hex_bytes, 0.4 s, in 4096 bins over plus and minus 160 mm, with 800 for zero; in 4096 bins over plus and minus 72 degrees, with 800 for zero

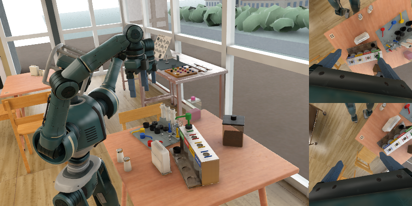R -89 338 972, 0 100 0, 30 0 95, 110. L -60 450 1339, 0 100 0, 30 0 95, 110. Base. Camera 1804, -3 38 92, 100 8 0

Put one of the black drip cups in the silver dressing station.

8008008008008008000008008008008008008000007E680A804
